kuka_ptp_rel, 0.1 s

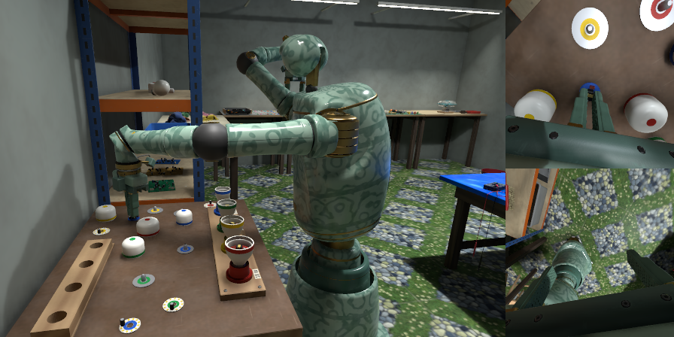R joints 143 19 45 112 1 124 30, 92 -520 336, 0 1 -100, -68 -73 -1, 110. L joints 103 15 -97 51 125 -100 -64, 668 148 32, 0 0 -100, -75 67 0, 9. Torso joints 205. Base. Camera 357 1023 411, -4 -96 -27, -100 4 2

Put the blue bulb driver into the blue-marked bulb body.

L: PTP_REL {A1 1.70, A2 2.13, A3 -0.82, A4 5.49, A5 0.99, A6 -0.30, A7 6.66}
L: GRIP(8.3)
